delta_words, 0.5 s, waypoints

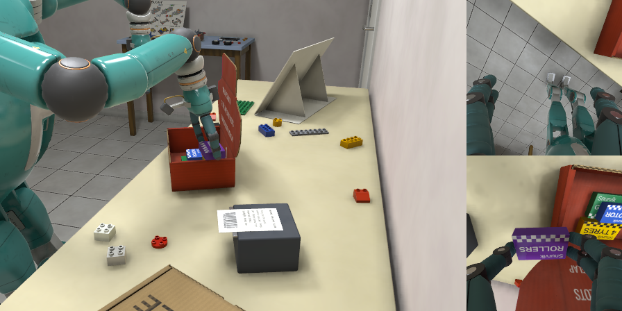R -48 372 908, 23 97 8, -32 0 95, 67, tips 0 -46 145, 12 39 146, -12 37 147. L -269 322 1285, 0 100 0, 29 -1 -96, 126, tips 0 75 145, 12 -74 147, -12 -74 147. Base. Camera 498, 0 40 92, 100 -1 0

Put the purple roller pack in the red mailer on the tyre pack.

R left 3 down 9 away 145 cw 9 close 15t500508500i500499500m500488499 L right 0 tipaway 0t500500500i500501500m500500500 B500500500
